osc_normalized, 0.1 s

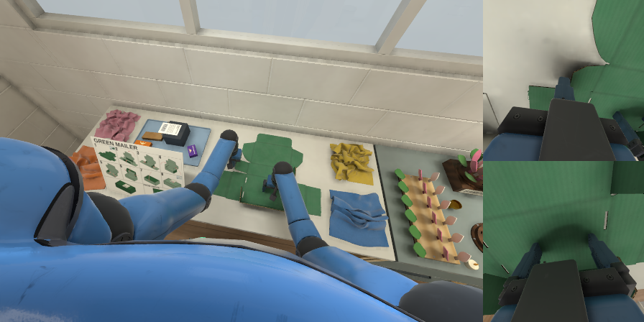R 466 -65 15, 0 0 -100, 4 -100 0, 94. L 557 173 36, 0 -4 -100, 3 -100 4, 0. Base. Head 13 60. Camera 91 16 905, 49 12 -86, 23 -97 0

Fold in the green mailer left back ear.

[0.000, 0.000, 0.000, 0.000, 0.000, 0.000, -1.00, 0.001, -0.028, -0.014, 0.000, 0.000, 0.000, 1.00, 0.000, 0.000, 0.000, 0.000, 0.000]
